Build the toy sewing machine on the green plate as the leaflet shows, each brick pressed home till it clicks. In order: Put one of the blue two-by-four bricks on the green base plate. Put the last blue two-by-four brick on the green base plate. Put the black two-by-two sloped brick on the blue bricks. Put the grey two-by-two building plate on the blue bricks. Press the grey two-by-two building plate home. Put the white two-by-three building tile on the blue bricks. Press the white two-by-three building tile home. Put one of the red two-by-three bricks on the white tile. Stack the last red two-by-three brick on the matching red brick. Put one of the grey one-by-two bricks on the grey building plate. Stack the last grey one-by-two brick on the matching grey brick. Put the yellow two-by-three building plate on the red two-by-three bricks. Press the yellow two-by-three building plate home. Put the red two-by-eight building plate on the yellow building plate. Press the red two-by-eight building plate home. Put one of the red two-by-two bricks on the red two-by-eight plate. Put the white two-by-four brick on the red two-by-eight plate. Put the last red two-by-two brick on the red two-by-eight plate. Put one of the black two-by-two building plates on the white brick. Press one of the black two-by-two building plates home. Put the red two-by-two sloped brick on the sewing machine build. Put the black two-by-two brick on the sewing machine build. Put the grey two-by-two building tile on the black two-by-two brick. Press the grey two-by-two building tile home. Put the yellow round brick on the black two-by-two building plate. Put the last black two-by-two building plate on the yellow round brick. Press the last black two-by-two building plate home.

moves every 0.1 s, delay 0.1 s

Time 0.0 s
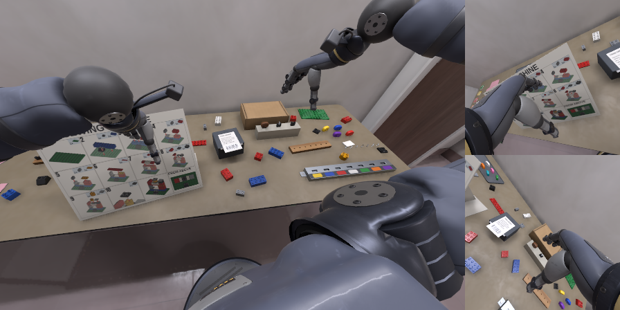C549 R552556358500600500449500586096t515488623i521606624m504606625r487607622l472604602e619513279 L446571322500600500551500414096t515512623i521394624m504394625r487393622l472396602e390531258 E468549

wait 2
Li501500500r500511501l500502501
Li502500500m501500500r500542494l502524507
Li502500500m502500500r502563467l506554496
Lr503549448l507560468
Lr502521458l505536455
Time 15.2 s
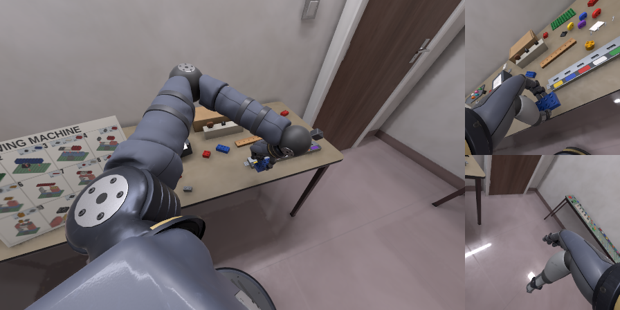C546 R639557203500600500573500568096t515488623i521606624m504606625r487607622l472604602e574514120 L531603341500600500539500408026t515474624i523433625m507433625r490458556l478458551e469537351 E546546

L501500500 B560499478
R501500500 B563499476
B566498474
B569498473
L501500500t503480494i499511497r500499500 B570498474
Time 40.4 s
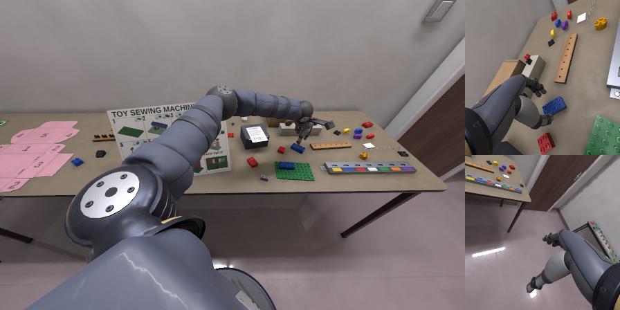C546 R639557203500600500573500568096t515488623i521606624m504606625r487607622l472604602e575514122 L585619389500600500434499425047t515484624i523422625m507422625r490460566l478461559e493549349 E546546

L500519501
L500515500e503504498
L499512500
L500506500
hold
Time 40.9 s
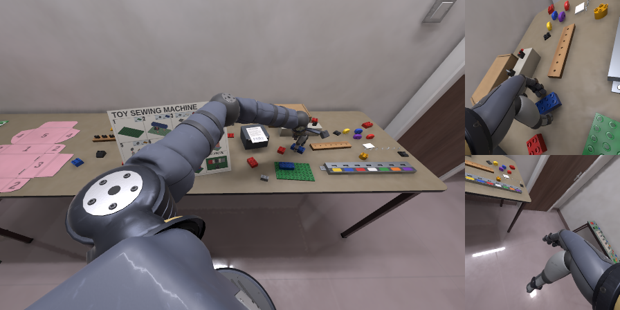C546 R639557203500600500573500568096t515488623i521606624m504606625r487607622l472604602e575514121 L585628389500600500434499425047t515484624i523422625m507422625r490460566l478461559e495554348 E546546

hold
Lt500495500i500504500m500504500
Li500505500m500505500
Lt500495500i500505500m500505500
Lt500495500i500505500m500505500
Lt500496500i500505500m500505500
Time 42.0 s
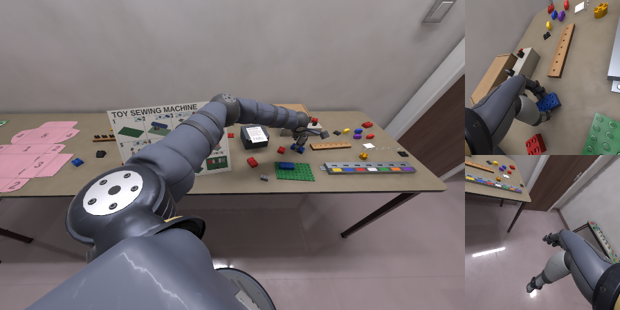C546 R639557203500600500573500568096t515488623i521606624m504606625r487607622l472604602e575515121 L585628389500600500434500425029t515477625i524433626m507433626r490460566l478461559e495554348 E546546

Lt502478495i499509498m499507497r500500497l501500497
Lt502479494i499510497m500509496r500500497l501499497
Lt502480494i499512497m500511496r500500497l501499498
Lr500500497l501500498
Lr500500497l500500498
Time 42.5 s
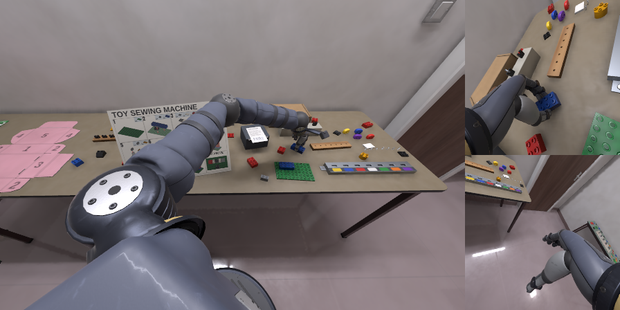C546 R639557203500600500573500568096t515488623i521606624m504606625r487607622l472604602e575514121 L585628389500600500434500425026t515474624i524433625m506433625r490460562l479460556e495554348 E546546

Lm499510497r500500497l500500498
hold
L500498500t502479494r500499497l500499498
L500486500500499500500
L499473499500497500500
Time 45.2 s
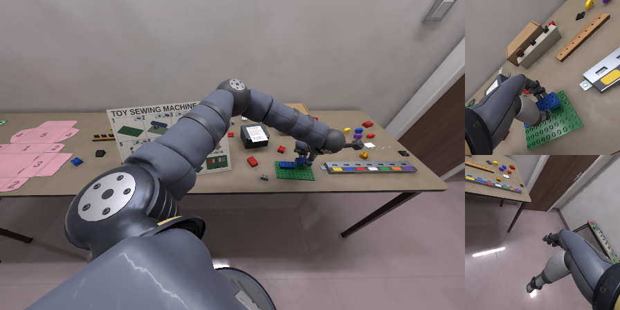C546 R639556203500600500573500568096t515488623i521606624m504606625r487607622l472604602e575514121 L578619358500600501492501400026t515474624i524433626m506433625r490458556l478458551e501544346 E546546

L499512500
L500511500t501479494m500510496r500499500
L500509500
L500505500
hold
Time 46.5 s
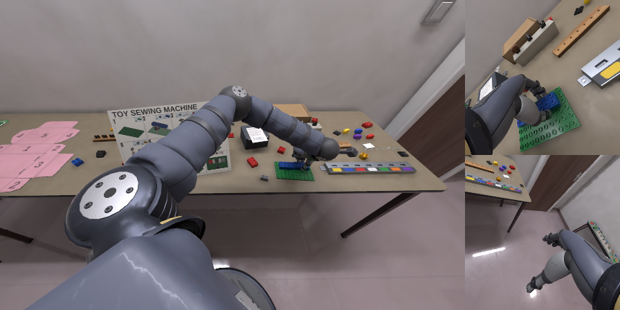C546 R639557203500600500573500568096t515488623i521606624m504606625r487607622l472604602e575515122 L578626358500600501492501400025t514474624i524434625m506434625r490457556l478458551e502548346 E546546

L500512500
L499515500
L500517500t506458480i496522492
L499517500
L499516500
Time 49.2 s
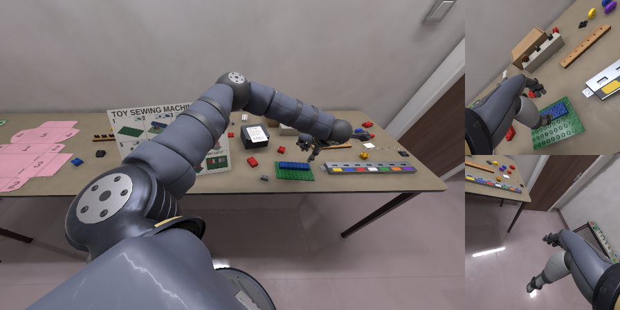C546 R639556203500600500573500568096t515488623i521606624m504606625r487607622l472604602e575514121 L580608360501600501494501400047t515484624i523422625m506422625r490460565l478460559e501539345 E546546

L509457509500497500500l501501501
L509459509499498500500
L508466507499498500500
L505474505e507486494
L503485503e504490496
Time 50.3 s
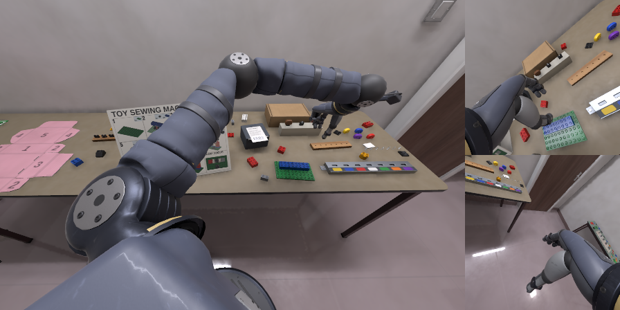C546 R639556203500600500573500568096t515488623i521606624m504606625r487607622l472604602e575514121 L586585364500600500499500400047t515484624i523422625m506422625r490460566l479461560e504528341 E546546

B502500506
B504500513
B507500520
B510500526
R500500502 L499501501 B512500532
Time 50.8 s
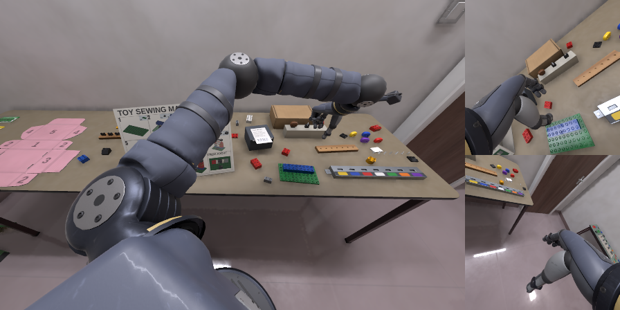C546 R639556203500600500573500568096t515488623i521606624m504606625r487607622l472604602e575514122 L586584365500600500499500400047t515484624i523422625m506422625r490460566l479461560e504529342 E546546

L499501501500499500500 B514500539
R500500501 B516501545
B518501550
B520501554
R500500501 L500500501 B522501559
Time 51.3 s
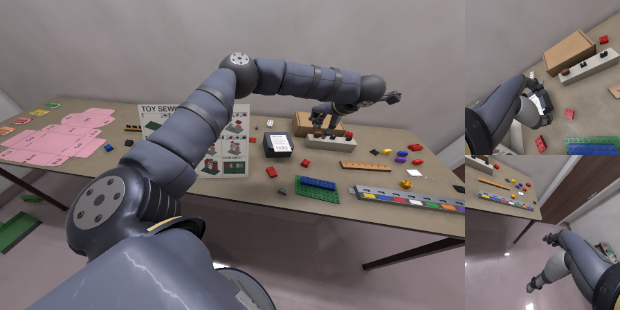C546 R639556204500600500573500568096t515488623i521606624m504606625r487607622l472604602e573514119 L585585365500600500500500400047t515484624i523422625m506422625r490460566l479461560e506529340 E546546

B523501565
L499500501 B525502569
R499499502 B526502572
B527502574
B528502577
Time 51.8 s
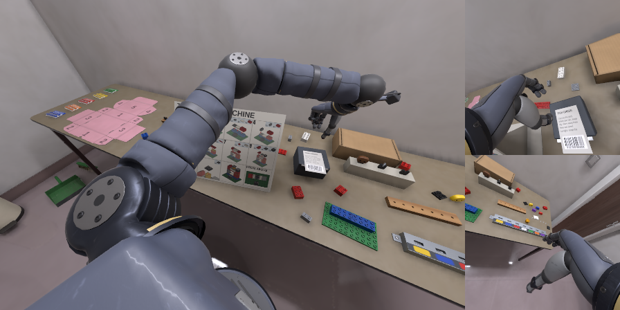C546 R639556204500600500573500568096t515488623i521606624m504606625r487607622l472604602e575514122 L585585365500600500500500400047t515484624i523422625m506422625r490460566l479461560e504529342 E546546

B530502580
B530503581
L499500501 B530503583
B530503583
B531503581
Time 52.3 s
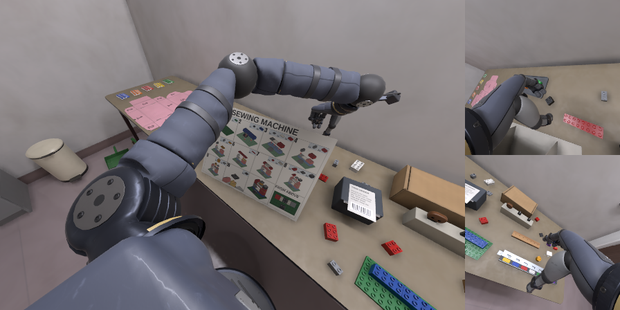C546 R639557204500600500573500568096t515488623i521606624m504606625r487607622l472604602e575514122 L585585365500600500500500400047t515484624i523422625m506422625r490460566l479461560e503528342 E546546

B531503581
B530503581
B529503580
B529503577
B528502574
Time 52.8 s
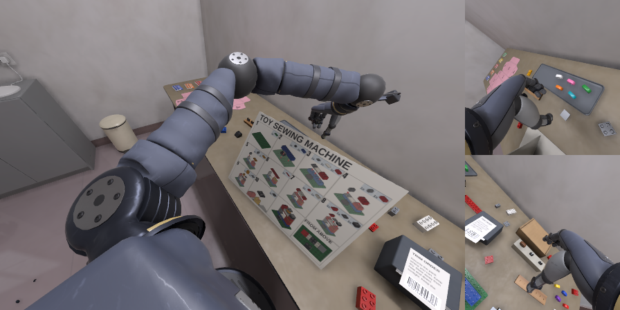C546 R639557204500600500573500568096t515488623i521606624m504606625r487607622l472604602e575514122 L585585365500600500500500400047t515484624i523422625m506422625r490460566l479461560e503528341 E546546

L500500500 B526502572
B525502570
B524502567
B523502561
B521502557
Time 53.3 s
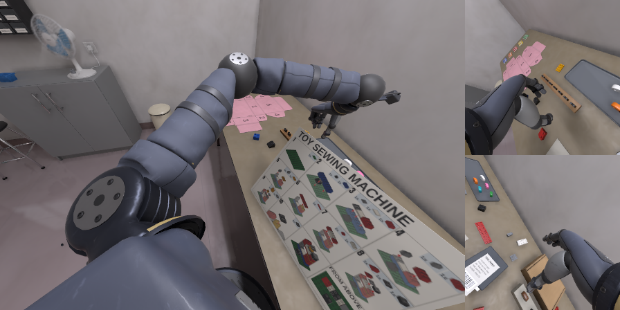C546 R639556204500600500573500568096t515488623i521606624m504606625r487607622l472604602e572514119 L585585365500600500500500400047t515484624i523422625m506422625r490460566l479461560e506528340 E546546

B519502552
R499500498 L500499499 B517502546
L500499499 B515502540
B512501535
L500500499 B510501530
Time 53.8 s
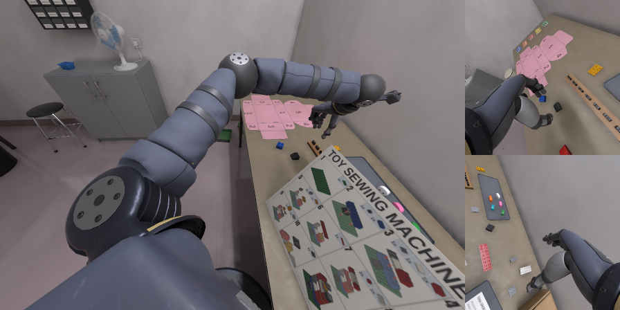C546 R639557204500600500573500568096t515488623i521606624m504606625r487607622l472604602e574514120 L585585365500600500500500400047t515484624i523422625m506422625r490460566l479461560e505528341 E546546

B508501524
L500499499 B506501518
R500500498 L501499499 B503501511
hold
hold
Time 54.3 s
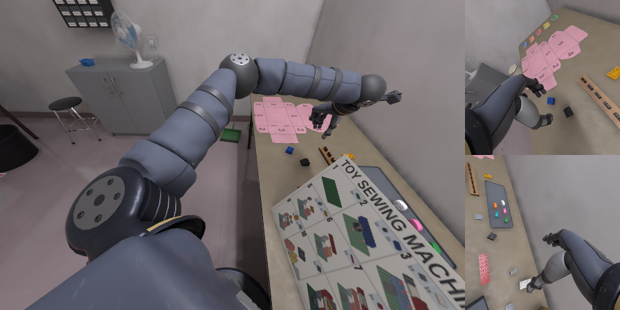C546 R639557203500600500573500568096t515488623i521606624m504606625r487607622l472604602e575514121 L586585364500600500500500400047t515484624i523422625m506422625r490460566l479461560e504528341 E546546

hold
hold
hold
hold
hold
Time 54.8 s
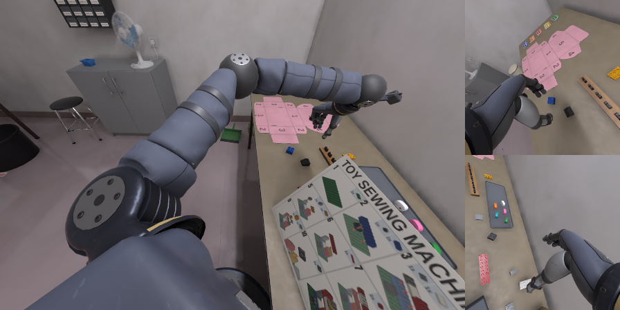C546 R639557203500600500573500568096t515488623i521606624m504606625r487607622l472604602e575514121 L586585364500600500500500400047t515484624i523422625m506422625r490460566l479461560e504529341 E546546

hold
E492500
E473500
E445500
E414500
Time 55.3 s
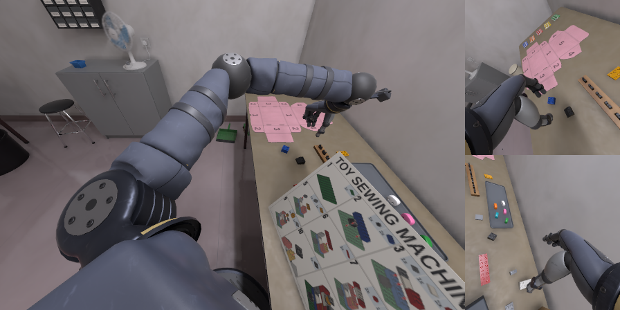C546 R640557208500600500571500571096t515488623i521606624m504606625r487607622l472604602e579515124 L581584367500600500503500400047t515484624i523422625m506422625r490460566l479461560e500529341 E544546

E386500
E363500
E348500
E341500
E343500
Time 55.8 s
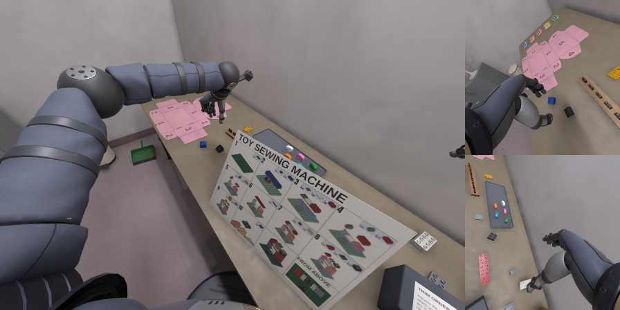C546 R625557292500600500517500598096t515488623i521606624m504606625r487607622l472604602e623515188 L485584388500600500560500420047t515484624i523422625m506422625r490460566l479461560e435529321 E509546

E354500
E373500
E399500
E430500
hold
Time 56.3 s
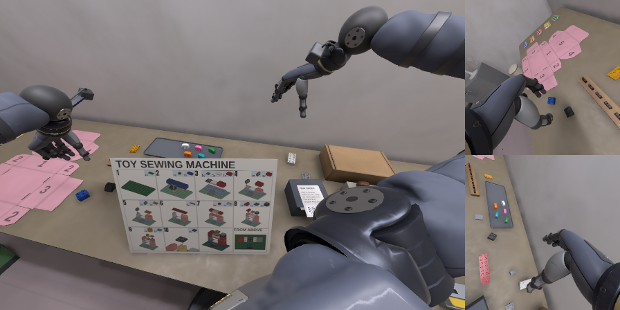C546 R540557362500600500441500581096t515488623i521606624m504606625r487607622l472604602e614515289 L373584328500600500599500488047t515484624i523422625m506422625r490460566l479461560e387529245 E463546

hold
hold
hold
hold
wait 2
L500515501
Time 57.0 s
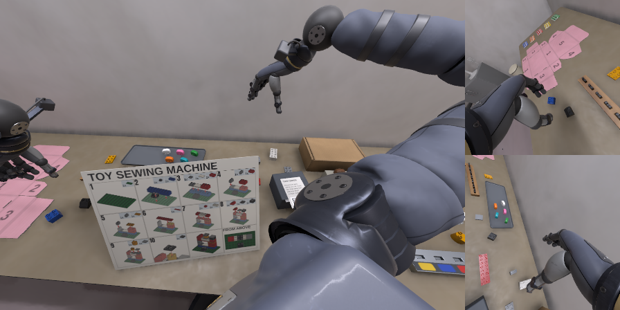C546 R527557365500600500434500575096t515488623i521606624m504606625r487607622l472604602e607515299 L365584316500600500600500497047t515484624i523422625m506422625r490460566l479461560e386529234 E458546

L500531502
L500543503500501500500
L499547503e499522506
L500545503500501500500e501520507
L500539503e502519507
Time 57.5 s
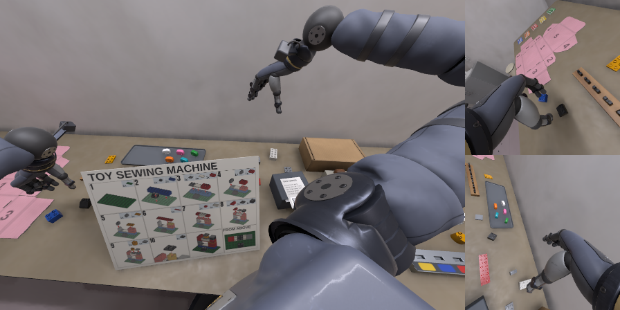C546 R527557365500600500434500575096t515488623i521606624m504606625r487607622l472604602e608515299 L365604317500600500600500496047t515484624i523422625m506422625r490460566l479461560e385537236 E458546

L500529501
L500520500
L500510500
hold
hold
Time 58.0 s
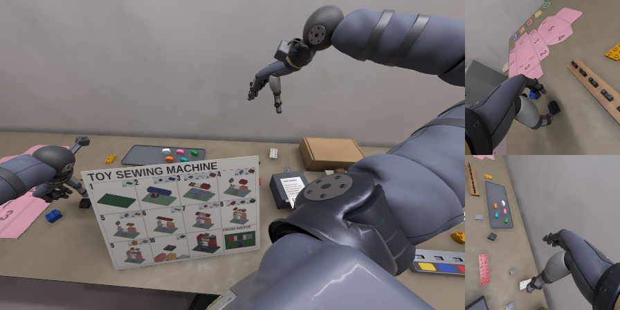C546 R527556365500600500434500575096t515488623i521606624m504606625r487607622l472604602e607515299 L365616318500600500600500495047t515484624i523422625m506422625r490460566l479461560e386544239 E458546

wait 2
L499510499
L499520499
L500524500
L500520500500501500500
L500515500
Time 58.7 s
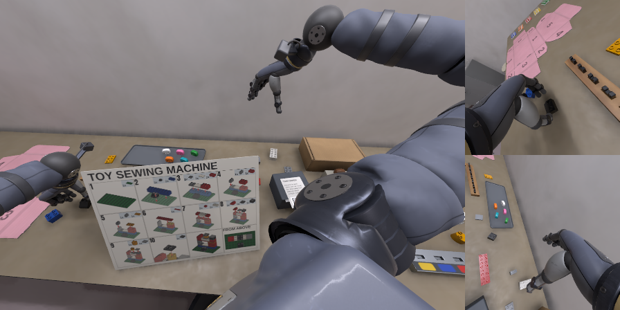C546 R527556365500600500434500575096t515488623i521606624m504606625r487607622l472604602e607514299 L364621318500600500600500495047t515484624i523422625m506422625r490460566l479461560e386548240 E458546

L500511499
hold
L500502500
hold
Lt500495500i500505500m500505500
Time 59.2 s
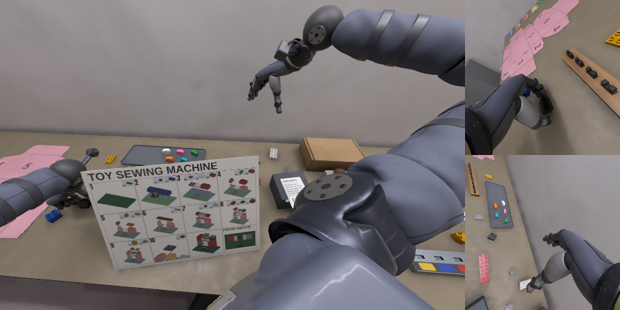C546 R527556365500600500434500575096t515488623i521606624m504606625r487607622l472604602e607514299 L365628318500600500600500495047t515484624i523422625m506422625r490460566l479461560e387551240 E458546

hold
Li500505500m500505500
Lt500496500i500505500m500505500
Li500505500m500505500
Lt500497500i500505500m500505500
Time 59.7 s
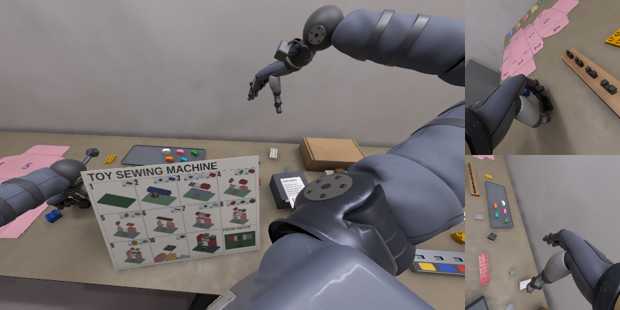C546 R527556365500600500434500575096t515488623i521606624m504606625r487607622l472604602e607514299 L365628318500600500600500495033t515478624i523430626m506430625r490460566l479461560e387552240 E458546

Lt500496500i500505500m500505500
Lt500501500i500506500m500505500
Lt500496499i500502499m500501499
Lt501487497i500504498m500504498r500500498l500499498
Lt502478495i499506498m500506497r500500497l501500497
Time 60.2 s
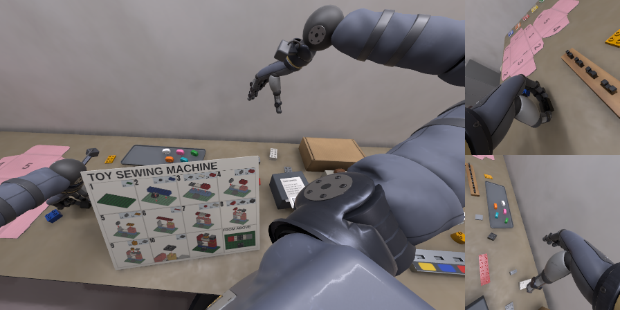C546 R527556365500600500434500575096t515488623i521606624m504606625r487607622l472604602e607514299 L365628318500600500600500495029t515478624i524434625m506434625r490460566l479461559e387551240 E458546

Li499509498m500508497r500500497l501500497
Lt502480495i499511498m500510497r500500497l501500498
Lt502481495i499511497r500500497l500500498
Lr500500497l500500498
Lm499510496r500500497l500500498
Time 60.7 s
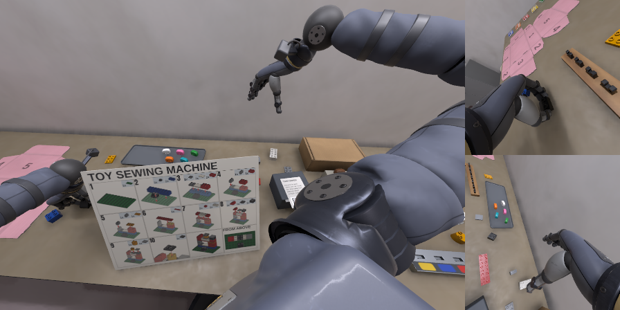C546 R527556365500600500434500575096t515488623i521606624m504606625r487607622l472604602e607514299 L365628318500600500600500495026t515475624i524434626m507433625r490460562l479461556e387552240 E458546

hold
L500492500r500499497l500499498e500491501
L500477500
L500464500
L500457499r500499499l500499499
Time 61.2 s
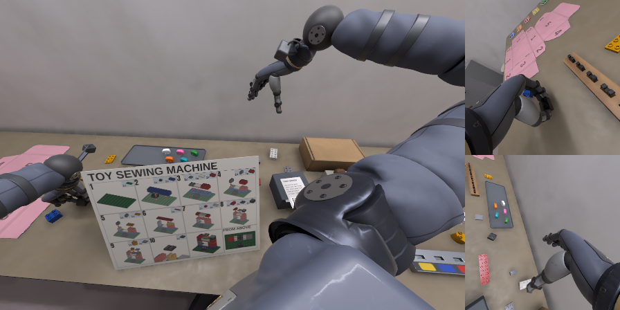C546 R527557365500600500434500575096t515488623i521606624m504606625r487607622l472604602e608514299 L365621318500600500600500495026t515475624i524434625m506434625r490459557l479460552e386548240 E458546

L500458500
L500464500
L500476500r499499499l500499499
L500490500e501492500
hold
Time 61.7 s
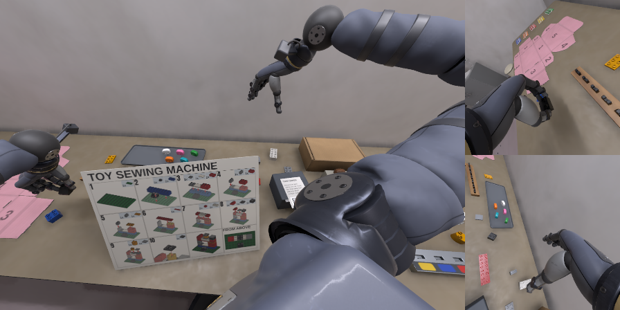C546 R527557365500600500434500575096t515488623i521606624m504606625r487607622l472604602e607514299 L365604318500600500600500495026t515475624i524434625m506434625r490458556l478458551e385539237 E458546

hold
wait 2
B500500500
B497500501
B491500504
B484500510
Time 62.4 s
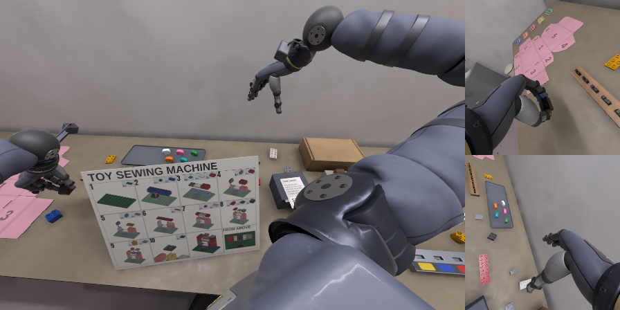C546 R527557365500600500434500575096t515488623i521606624m504606625r487607622l472604602e608514298 L365604318500600500600500495026t515475624i524434625m506434625r490458556l478458551e386538237 E458546

B478499519
B472499525
R499499499 L499499498 B466498529
L499499498 B460498532
B455497535
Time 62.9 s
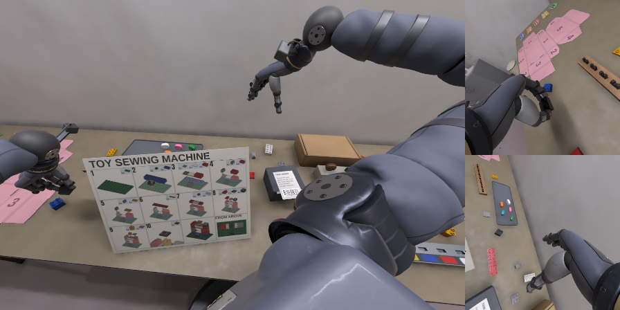C546 R527557365500600500434500575096t515488623i521606624m504606625r487607622l472604602e608514298 L365604318500600500600500495026t515475624i524434625m506434625r490458556l478458551e387538234 E458546

B450497535
B445496536
B441496536
B438495536
B435495535
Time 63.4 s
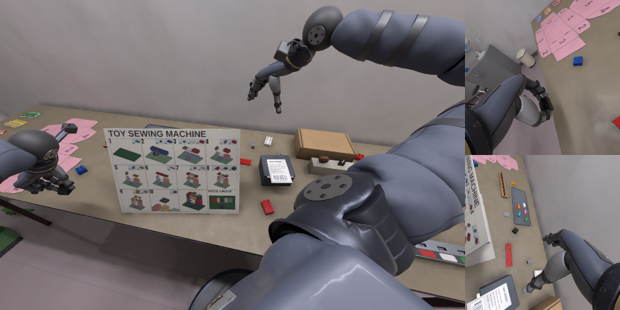C546 R527557365500600500434500575096t515488623i521606624m504606625r487607622l472604602e608514299 L364603318500600500600500495026t515475624i524434625m506434625r490458556l478458551e385538237 E458546

B432495534
B430496533
B428496533
B427496534
B427496534
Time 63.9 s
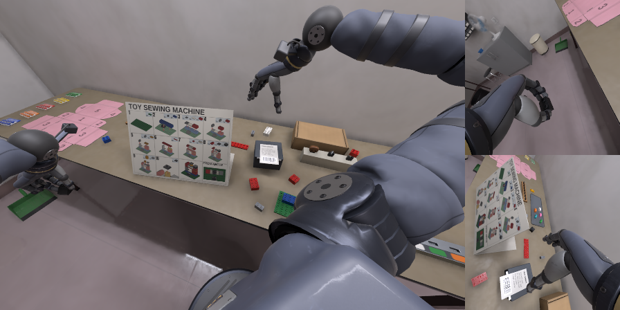C546 R527557365500600500434500575096t515488623i521606624m504606625r487607622l472604602e609514297 L364603318500600500600500495026t515475624i524434625m506434625r490458556l478458551e388538232 E458546

B428496533
B429496533
B430496532
B432497531
R500500500 B435497529
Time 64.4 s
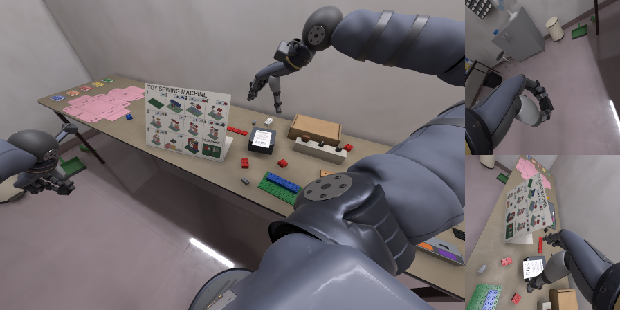C546 R527557365500600500434500575096t515488623i521606624m504606625r487607622l472604602e607514299 L364603318500600500600500495026t515475624i524434625m506434625r490458556l478458551e385538237 E458546

B438497528
B441498526
B445498522
B450498520
B455499518
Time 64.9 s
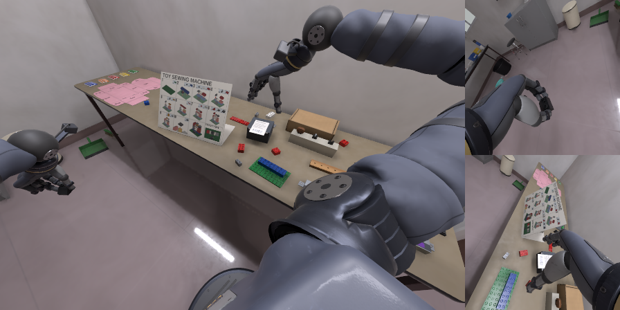C546 R527557365500600500434500575096t515488623i521606624m504606625r487607622l472604602e607515299 L364603318500600500600500495026t515475624i524434625m506434625r490458556l478458551e385538237 E458546

R500501501 L500501502 B460499514
B465499513
B471500510
B478500505
R499500501 B484500504
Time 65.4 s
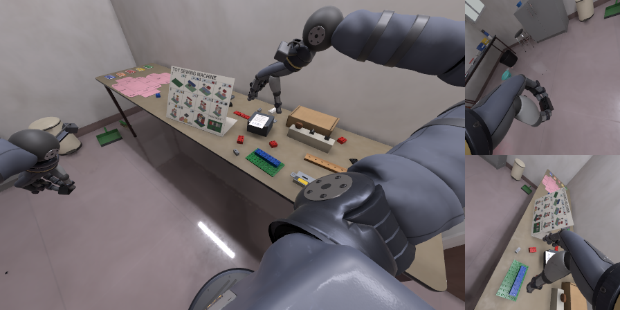C546 R527557365500600500434500575096t515488623i521606624m504606625r487607622l472604602e607515299 L364603318500600500600500495026t515475624i524434625m506434625r490458556l478458551e385538237 E458546

B490500504
B496500501
Lt503480495i498511497m500509497r500499500 B499500496
B500500490
L500500500 B500500481
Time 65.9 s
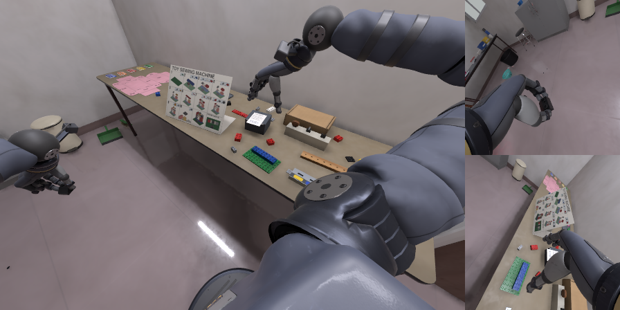C546 R527557365500600500434500575096t515488623i521606624m504606625r487607622l472604602e608515299 L365603318500600500600500495026t515475624i524434625m506434625r490458556l478458551e385538237 E458546

B500500472
R502500500 L501500500 B500500464
L501500501 B500500456
R501500500 B500500448
B500500441
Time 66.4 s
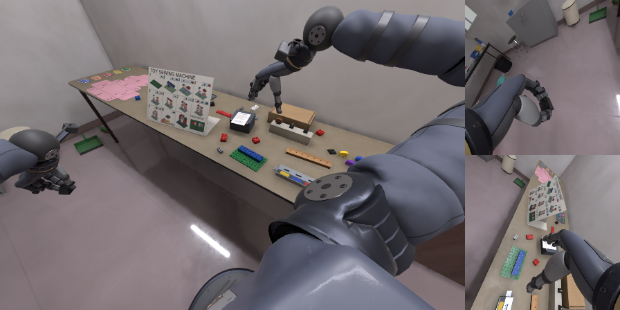C546 R528557365500600500434500575096t515488623i521606624m504606625r487607622l472604602e608515299 L365603318500600500600500495026t516475624i524434626m506434625r490457556l478458551e386538237 E458546

L501499500 B500500436
R501500499 B500500431
B500500427
L501500500 B499500423
R501499500 B499500421
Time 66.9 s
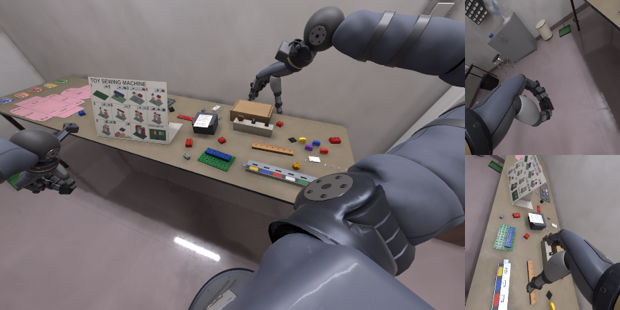C546 R528557365500600500434500575096t515488623i521606624m504606625r487607622l472604602e608515298 L365603318500600500600500495026t516475624i524434626m506434625r490457556l478458551e386538237 E458546

B499500419
L500499500 B500500418
B500500418
B500500420
B499500423
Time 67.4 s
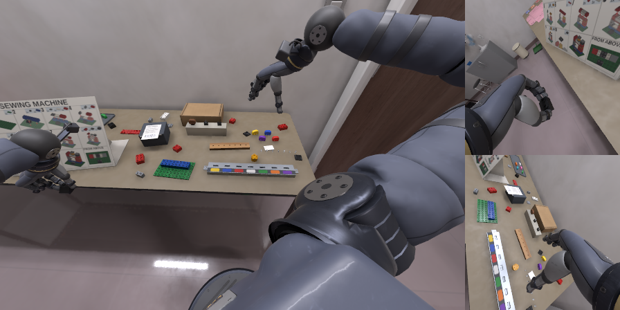C546 R528557365500600500434500575096t515488623i521606624m504606625r487607622l472604602e608515298 L365603318500600500600500495026t516475624i524434626m506434625r490457556l478458551e386538237 E458546

B499500426
B499500430
B500500434
R499500500 B500500440
Lt501480494 B500500447
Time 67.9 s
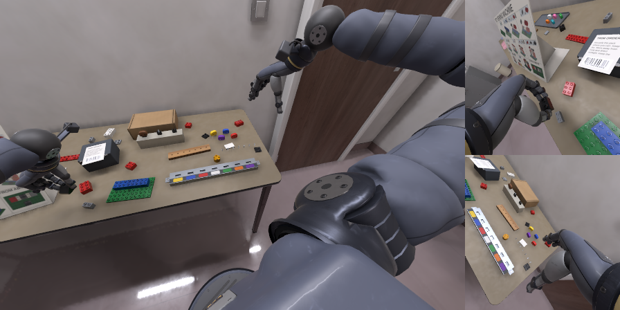C546 R528557365500600500434500575096t515488623i521606624m504606625r487607622l472604602e608515298 L365603318500600500600500495026t516475624i524434626m506434625r490457556l478458551e386538238 E458546

R499500499 L499500499 B499500455
B499500462
B500500469
R499500500 L500500499 B500500477
L499501499 B500500486
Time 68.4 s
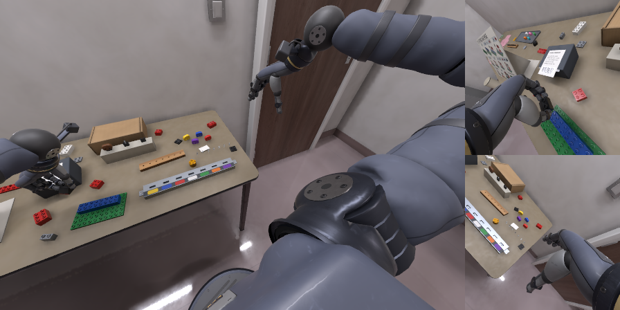C546 R528557365500600500434500575096t515488623i521606624m504606625r487607622l472604602e607515298 L365603318500600500600500495026t515475624i524434626m506434625r490457556l478458551e385538238 E458546

R498500500 L498500498
hold
hold
hold
hold
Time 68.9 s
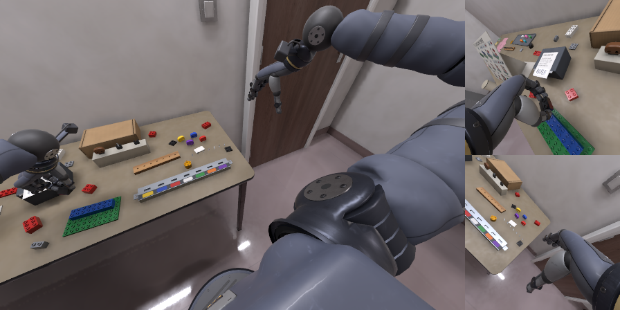C546 R527557365500600500434500575096t515488623i521606624m504606625r487607622l472604602e608515299 L364603318500600500600500495026t515475624i524434626m506434625r490457556l478458551e385538237 E458546

L511505488500494500500
L521511476500487500500
L526517470500484500500
L527522469500482500500e497506496
L524528472500482500500
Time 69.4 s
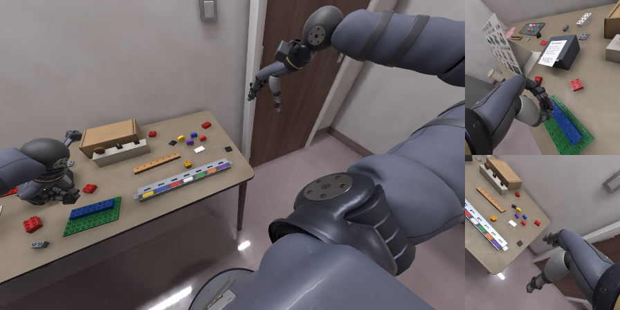C546 R527557365500600500434500575096t515488623i521606624m504606625r487607622l472604602e607515299 L372608309500600500599500510026t515475624i524434626m506434625r490457556l478458551e384539234 E458546

L519531479499484500500
L511528488499489499500
L504522496500495499500
L501512499500498500500
hold
